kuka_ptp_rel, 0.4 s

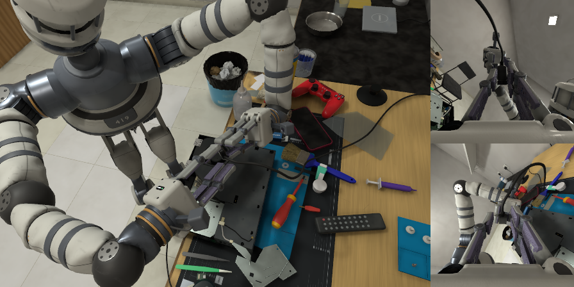R joints 111 1 115 46 145 79 -14, 447 154 1014, -45 87 -19, 55 10 -83, 34. L joints 160 37 -12 116 82 -100 80, 418 196 993, 38 -82 42, -53 18 83, 20. Torso joints 372. Camera 687 77 1440, -54 18 -82, 45 89 -10

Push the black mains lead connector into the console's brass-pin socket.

R: PTP_REL {A1 -0.18, A2 -0.80, A3 -0.19, A4 0.09, A5 -0.23, A6 -0.84, A7 0.01}
R: GRIP(0.2)
L: PTP_REL {A1 -0.05, A2 0.03, A3 0.01, A4 -0.08, A5 -0.01, A6 -0.02, A7 0.05}
L: GRIP(0.5)
